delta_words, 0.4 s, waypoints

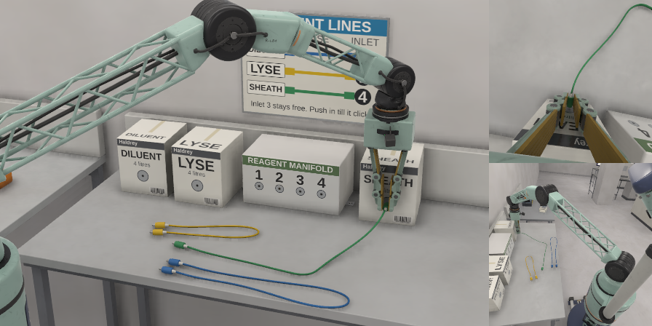R 347 928 1918, 1 100 3, -96 0 28, 15. Base. Camera 1909, -1 39 92, 100 2 0

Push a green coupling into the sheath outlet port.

R right 4 away 13 tipaway 1 close 15 B500500500
